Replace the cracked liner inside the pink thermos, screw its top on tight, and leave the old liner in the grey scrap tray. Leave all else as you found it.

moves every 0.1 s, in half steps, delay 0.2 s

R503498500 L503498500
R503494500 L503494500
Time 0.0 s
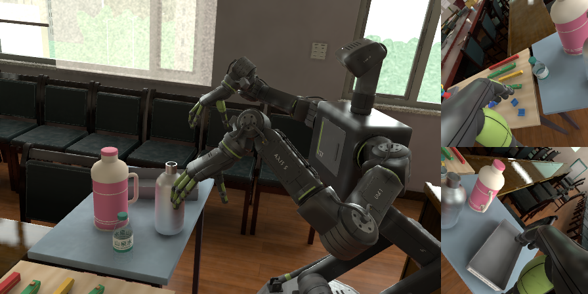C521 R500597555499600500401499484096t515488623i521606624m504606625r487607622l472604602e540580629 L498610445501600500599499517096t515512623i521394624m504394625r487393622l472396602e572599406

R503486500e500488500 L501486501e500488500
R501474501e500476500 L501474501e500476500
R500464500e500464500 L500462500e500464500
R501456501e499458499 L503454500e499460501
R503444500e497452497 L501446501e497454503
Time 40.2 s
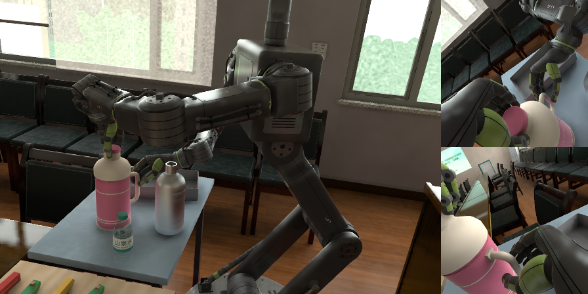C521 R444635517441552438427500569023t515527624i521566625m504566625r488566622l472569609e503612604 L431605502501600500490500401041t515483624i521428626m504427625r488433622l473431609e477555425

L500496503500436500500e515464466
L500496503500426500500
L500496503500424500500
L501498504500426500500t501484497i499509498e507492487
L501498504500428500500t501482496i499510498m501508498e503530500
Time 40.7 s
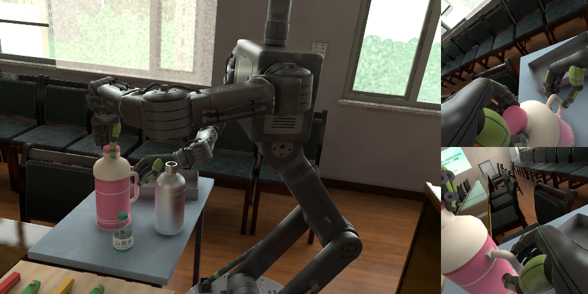C521 R444635517441552438427500569024t515527624i521566625m504566626r488566622l472569609e503612604 L430605502501600500540500408040t515482624i521428625m503427625r488434622l473432609e480547418

L497496503500422500500t501479496i499512498
L496496501500414500500
L497498503500408500500t501480496
L496498501499398501500
L494496500499388501500
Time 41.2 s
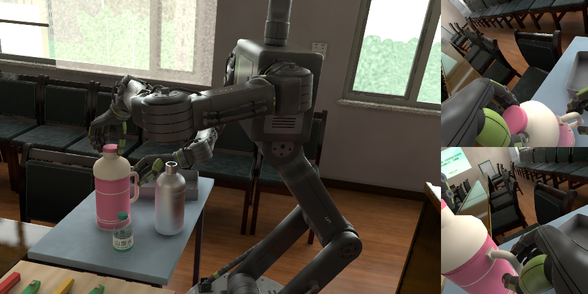C521 R444635517441552438427500569024t515527624i521566625m504566626r488566622l472569609e503612604 L430605503501600500591499459039t515481624i521428626m504427625r488434622l473432609e478553422

L494496500500384500500e462512594
L497498497499382499500e465498602
L499498496497384497500e468458603
L500498494497384497500e475430598
L500496492497382500500e485446592
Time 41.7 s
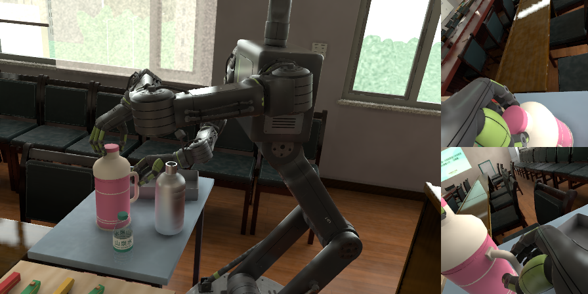C521 R444635517441552438427500569024t515527624i521566625m504566626r488566622l472569609e503612604 L428605503501600501581499559039t515481624i521428626m504427625r488434622l473432609e468552446

L500496492497382500500e494482583
L503498492499388499500e498490574
L504496493499396499500e501480562
Re500498500 L503494494500422500500e502478545
L504492496500450500500e504486524
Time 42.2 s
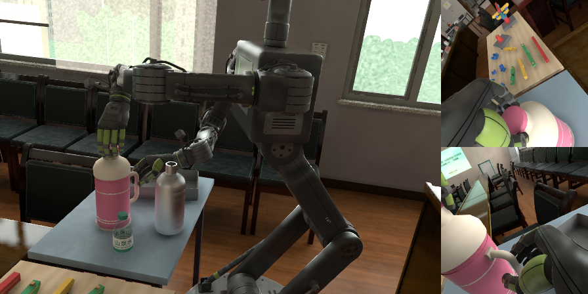C521 R444635517441552438427500569024t515527624i521566625m504566626r488566622l472569609e503611604 L428605501501600500488500599039t515481624i521428626m504427625r488434622l473432609e466543467

L503480497500476500500e504482510
L503474497t501484497i500510498m500508499e501482504
L501476499t501487498i500509498m500507499e501484501
L501484499e501488501
Le501494501
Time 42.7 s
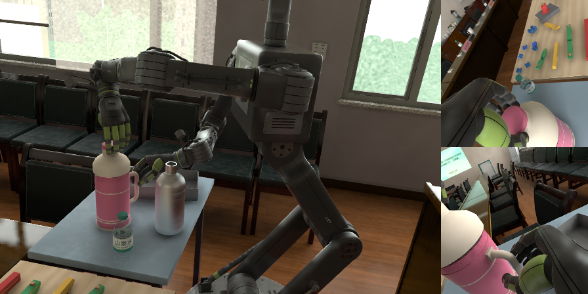C521 R444635517441552438427500569024t515527624i521566625m504566626r488566622l472569609e503612604 L428601500501600500457500590039t515481624i521428626m504427626r488434622l473432609e466539470

R501498499
hold
hold
R506494503t500489500i500512500m500511500r500511500l501511500 L503484497
R510492510t500487500i500514500m500513500r500514500l501513500 L503470497e501474504
R515486519501500501500r500511500 L503450497e506452506
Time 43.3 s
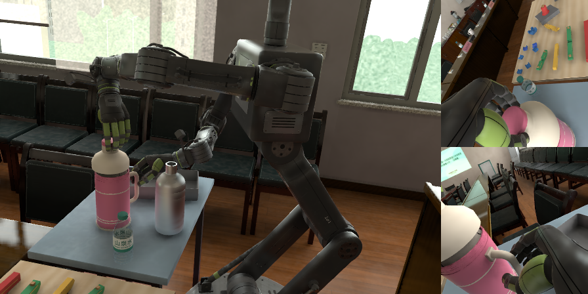C521 R444635517441552438427500569024t515527624i521566625m504567626r488566622l472569610e503612605 L428600501501600500457500590040t515482624i521428625m503427626r488434622l473432609e466538470

R518480522503498500500r500505499 L503436497e510444504
R512470516508490500500 L503444483e507452490
R498458507516482499500r500501500 L505464468e503468475
R485444495526472498500 L504482441t501485497e501482443
R479432490533464497500 L506492417t501482497i499510498e503484422
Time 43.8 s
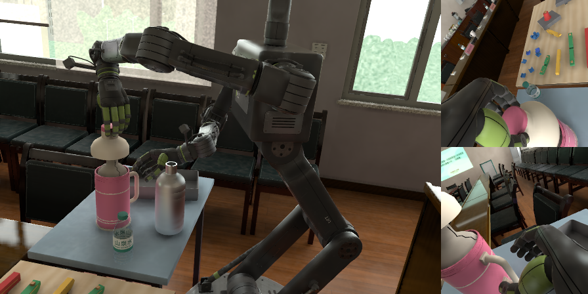C521 R447630522444555437424497565050t515515624i521580625m504579626r487579621l473581610e502607611 L428587498501600500457500590039t515482624i521428625m503427626r488434622l473432609e468525468

R479424490537458495500 L508496398t502480496i499511498m501508498e512468417
R483420491538456497500 L510498391t501486497i500508498m501506498e523448426
R488420490538456497500 L513496389t501485497i500509498e527450430
R488426490538456497500 L513496389t501483497i500510498m500507498e527470424
R482440481540456495500 L511498387t501480496i499511498m500508498e527486421
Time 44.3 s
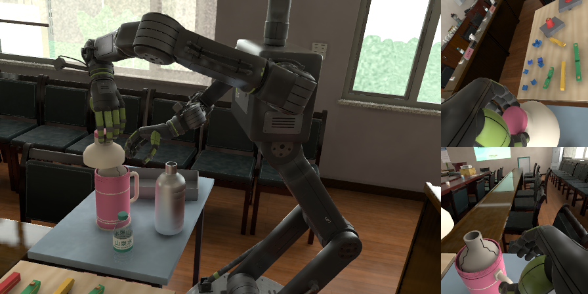C521 R443612520468576443406483531050t515514624i521580625m504579626r487580622l473581610e483593615 L430586474500600500457500590039t515482624i521428625m504427626r488434622l473432609e473515447

R475452468540456495500 L508498387t501479496e532492423
R470468457540454495500 L508498387t501486497i499508498m501506498e533496427
R466480453538454497500 L510496391t501487498e533500433
R466484450538456497500 L511496407e531498446
R467486451537458495500 L509498428e525502460
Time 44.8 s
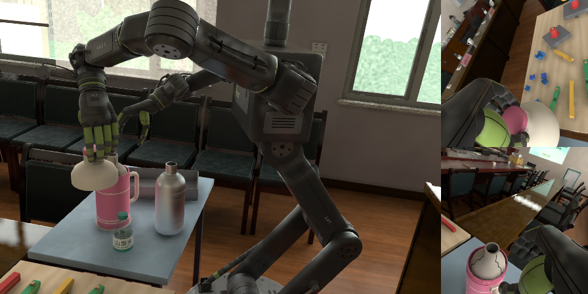C521 R437600513490594467403483483050t515514624i521580625m504579626r487580622l473581610e465576608 L433586444501600501457500590039t515482624i521428625m504427626r488434622l473432609e483513426

R473486457534460495500 L505498453t500485497i500509498e515508472
R478488466528466498500 L503498475t500486498i500508499m500506499e506512483
R485490476520476500500 Le500508494
R492494488511486500500
R499494496506494500500
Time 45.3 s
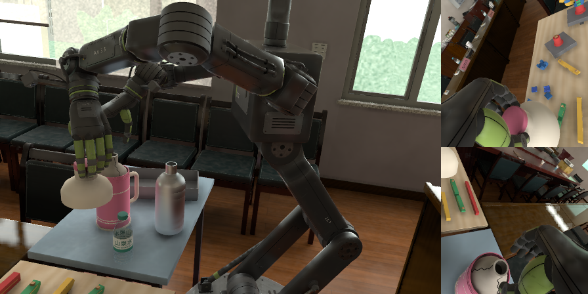C521 R430597502499600496415497447050t515514624i521580625m504579626r487580622l473582610e454566593 L435586429501600501457500590040t515482624i522428625m504427626r488434622l473432609e487514418

L503496503
hold
hold
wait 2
R501500504 L501496504
hold
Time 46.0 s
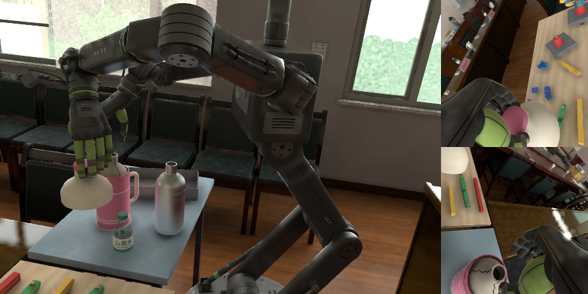C521 R429596501499600500418499443050t515514624i521580625m504579626r487580622l473582610e453565591 L435586429501600500457500590040t515482624i522428626m504427626r488434622l473432609e487514418

hold
L501498501
hold
hold
R506504497
R510512496
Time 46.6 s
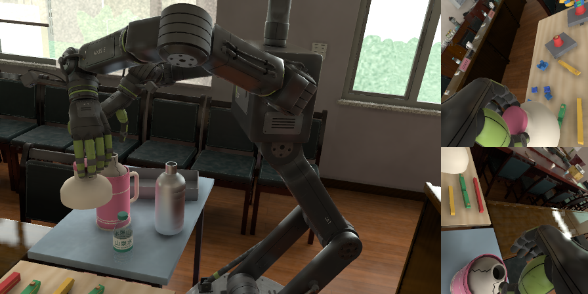C521 R429597502499600500418499443050t515514624i521580625m504579626r487580622l473582610e453565592 L435586430501600500457500590040t515482624i522428626m504427626r488434622l473432609e487514419

R509528497
R504540499
R503546500
R503544503t500505500i500495500m500494500r500495500l500497500 Lt502486498i499508498
R503532503
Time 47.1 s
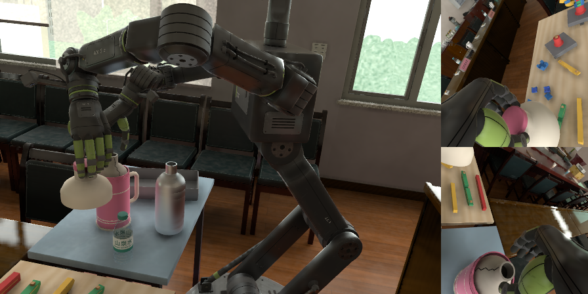C521 R430605501499600500418499443050t515514624i521580625m504579626r487580622l473582610e455570591 L435586430501600500457500590040t515482624i522428626m504427626r488434622l473432609e487514419

R501518501t500511500i500490500m500489500r500490500l500491500
Rt500511500i500488500m500487500r500487500l500490500
R501500501t500511500i500488500m500489500r500488500l500490500
R501498501t500498500i500494500m500499500r500494500l500491500
Rt500503499i500499500m500497499r500494500l500493500
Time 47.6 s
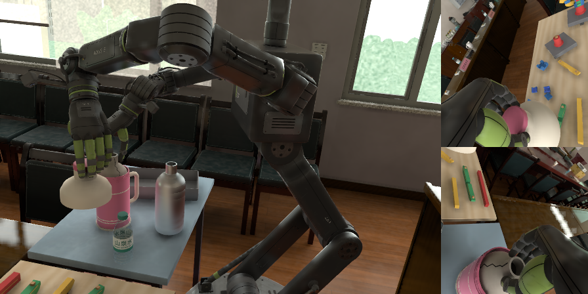C521 R430610501499600500418499443029t515523625i521566626m504567627r487565622l473570610e456572592 L435586430501600500457500590040t516482624i521428625m504427626r488434622l473432609e487514419

Rt500512497i500496498m500495497l500494500
Rt501521494i499492497m500493497 Lt500486497
Rt501525493i499489496m501491497
Rt501523493
Rt501522494
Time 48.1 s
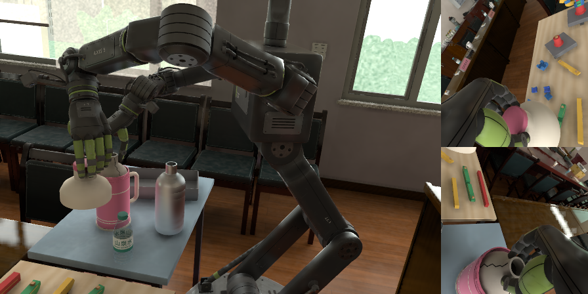C521 R430610501499600500418499443027t516525624i521566625m503567626r487559622l473562610e456572592 L435586429501600500457500590039t516482624i521428625m504427626r488434622l473432609e487514419

hold
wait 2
R501486501
R501470501
R500438500 Lt499486498
R503410500e482450492
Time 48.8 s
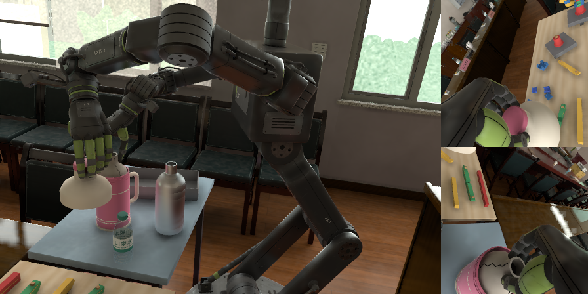C521 R430608501499600500417499444026t515525624i521566625m504568626r487559622l473562610e456571592 L435586430501600500457500590039t516482624i521428625m504427626r488434622l473432609e487514419

R503392500
R501388499
R501390499
R501390501
R501396501
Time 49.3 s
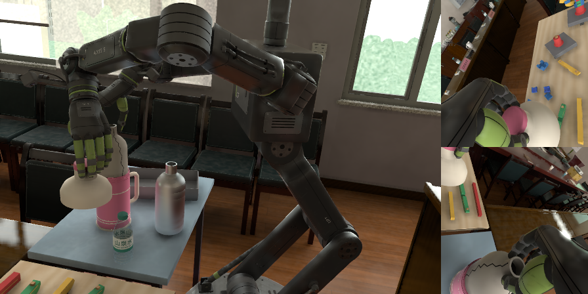C521 R430582501499600500418499443026t515525624i521566625m504568626r487559622l473562610e451557589 L435586430501600500457500590040t515482624i521428625m504427626r488434622l473432609e487514419

R503408503
R504434510500496500500e497462500
R507458519500492500500e502478520
R509478533500486500500
R515490544500480500500t501521494i500488497m500489496
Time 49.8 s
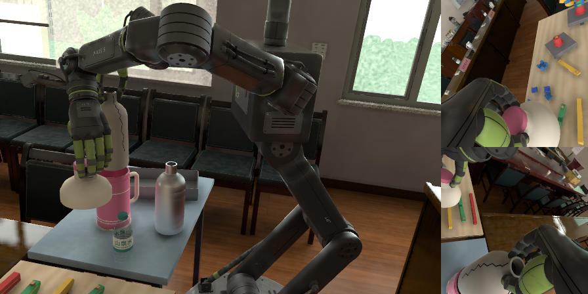C521 R431562502499600500419499441026t515525624i521566625m504568626r487559622l473562610e450546588 L435586429501600500457500590040t515482624i521428625m504427626r488434622l473432609e487514419

R520496558500474500500
R521496571500472500500
R525496587500472500500
R529496597500472500500
R533496604500472500500
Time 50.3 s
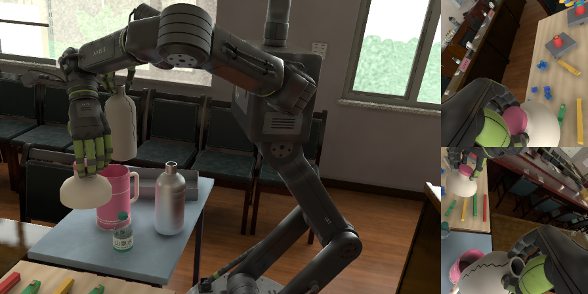C521 R435562519499600500435499424026t515525624i522565626m503568626r487559622l473562610e456550606 L435586430501600500457500590040t515482624i521428625m504427626r488434622l473432609e487514419

R533496607500472500500
R532500600499472499500 Lt502486498
R528508587500472497500
R522528573501472499500
R518550560501474499500
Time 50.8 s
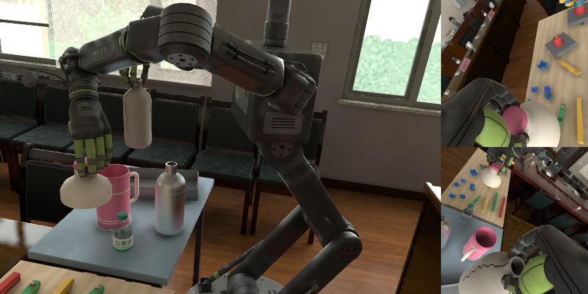C521 R442563547499600499458499409026t515525624i522565626m503568626r487559622l473562610e475553630 L435586430501600500457500590040t516482624i521428625m504427626r488434622l473432609e487514419

R516572546501478499500e567506544
R512588533501482501500
R508596520501488501500
R505598509
R504594502
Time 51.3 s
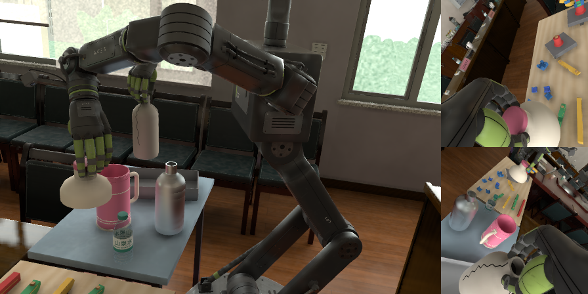C521 R445584559499600500475499403026t515525624i522565626m503568626r487559622l473562610e491555641 L435586430501600500457500590040t516482624i521428625m504427626r488434622l473432609e487514419

R503586500
R504570499
R504554499
R501536499
R501524499
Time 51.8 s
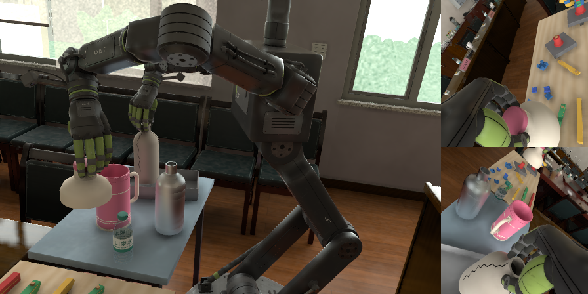C521 R445607559500600500476500403026t515525624i522565626m503568626r487559622l473562610e495560642 L435586430501600500457500590040t516482624i521428625m504427626r488434622l473432609e487514419

R503514497
R503508497t500516496i499491497m501492497 Lt500486498m500506498
Rt500505499i500497499m500497499
Rt500499500i500501500m500501500r500501500l500501500
Rt500497500i500504500m500504500r500504500l500504500
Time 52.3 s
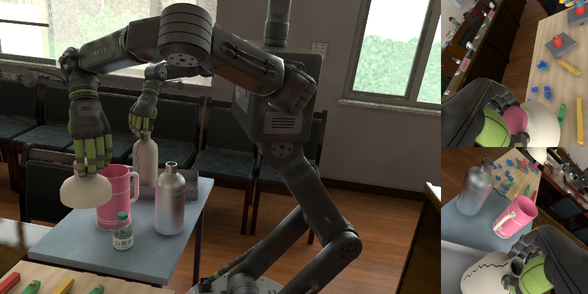C521 R445612559499600499475499403027t515524624i522565625m504568626r487559622l473562610e495561642 L435586430501600500457500590040t516482624i521428625m503427626r488434622l473432609e487514419

Rt500496500i500505500m500505500r500506500l500506500
Rt500488500i500514500m500513499r500520500l498518500
Rt500490500i500511500m500510499l499516500
Rt500494500i499508500m501506499l500513499
Ri499502500
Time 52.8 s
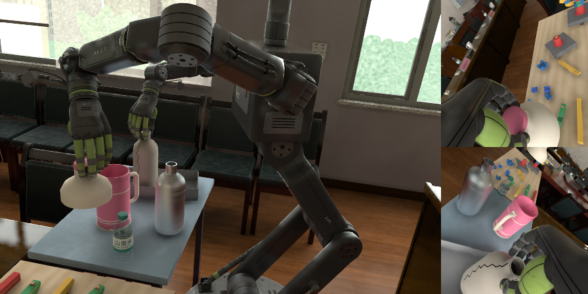C521 R445612559500600500475500403049t515514625i522578626m503579626r487576622l471577610e495561642 L435586430501600500457500590040t516482624i521428625m503427626r488434622l473432609e487514419

Rt500501500
hold
Rt500501500
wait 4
R503498497 Lt499486497m501506498
hold
hold
